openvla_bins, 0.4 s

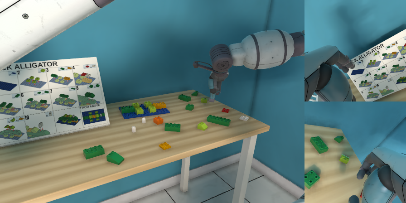R 291 -10 1108, -2 93 37, 36 -34 87, 27, tips 24 25 133, 25 90 135, 9 55 93. L -412 -189 648, -1 93 37, 53 32 -78, 119, tips 21 14 152, 30 -130 154, 6 -130 154. Base. Camera 1199, 1 -93 -37

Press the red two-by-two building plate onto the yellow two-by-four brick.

175 149 139 128 150 136 58 128 128 128 128 128 128 128 128 128 128 128 128 128 128 128 255 128 128 128 128 128 128 128 128 128 128 128 128
